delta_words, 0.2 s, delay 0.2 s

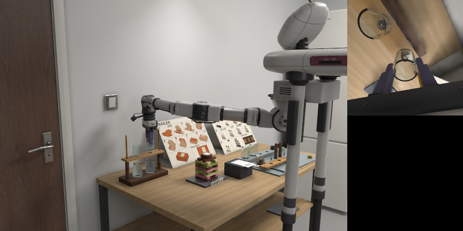R -137 436 1717, 1 100 1, -38 -1 93, 44. Base. Camera 1419, 0 17 99, 100 1 0

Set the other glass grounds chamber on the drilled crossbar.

R down 14 tipaway 0 close 9 B500500500
